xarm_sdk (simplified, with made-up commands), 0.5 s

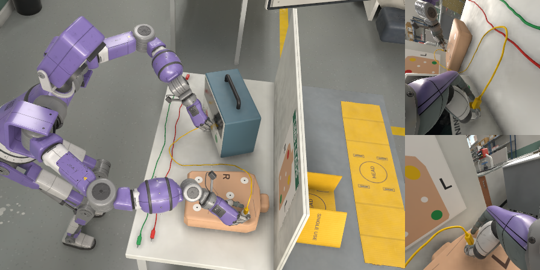R 822 -265 90, 64 46 -61, 58 -81 -1, 16, tips 15 25 124, 15 69 126, 6 43 74, -10 40 66. L 642 149 55, 53 32 -78, -37 92 13, 13, tips 16 -27 124, 15 -67 126, 7 -44 71, -10 -41 65. Base. Camera 705 -997 1353, -5 64 -77, 99 13 5
right.set_servo_cartesian([821.7, -265.2, 89.5, -179.4, -52.2, 35.0])
right.set_gripper_position(144)
right.move_thumb(15.0, 24.9, 124.2)
right.move_index(14.9, 69.3, 125.5)
right.move_middle(6.1, 42.9, 73.8)
right.move_ring(-9.7, 40.1, 65.7)
left.set_servo_cartesian([642.0, 148.5, 54.6, 170.6, 37.4, -163.8])
left.set_gripper_position(115)
left.move_thumb(16.0, -27.1, 124.2)
left.move_index(15.4, -66.7, 125.7)
left.move_middle(6.6, -43.6, 70.9)
left.move_ring(-10.0, -40.6, 65.2)
base.move(0.0, 0.0, 0.0)

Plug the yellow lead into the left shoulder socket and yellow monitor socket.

right.set_servo_cartesian([821.8, -265.2, 89.4, -179.5, -52.2, 35.0])
right.move_thumb(14.8, 25.0, 124.2)
right.move_index(14.7, 68.9, 125.5)
right.move_middle(6.0, 43.2, 74.2)
right.move_ring(-9.8, 40.6, 64.9)
left.set_servo_cartesian([635.5, 146.6, 52.3, 178.4, 37.8, -158.9])
left.set_gripper_position(110)
left.move_thumb(15.8, -27.3, 124.1)
left.move_index(15.5, -66.6, 125.2)
left.move_middle(6.6, -43.5, 73.9)
left.move_ring(-10.0, -40.6, 66.0)
base.move(0.3, 0.1, 0.0)
